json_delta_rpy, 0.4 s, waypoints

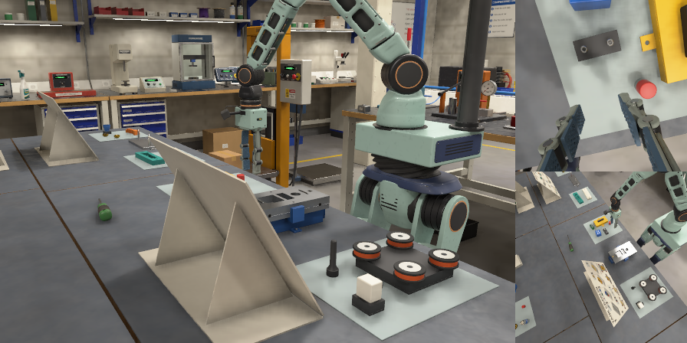R 323 -329 86, 0 0 -100, 0 -100 0, 50. Base. Camera 1080 872 442, -53 -81 -26, -84 55 0

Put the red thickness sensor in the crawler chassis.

{"arm": {"position": {"x": -1.9, "y": -34.8, "z": -10.4}, "rotation": {"roll": 0.0, "pitch": 0.0, "yaw": -0.5}, "grip": 0.26}, "base": {"forward": 0.1, "left": 0.1, "turn_left": 0.0}}
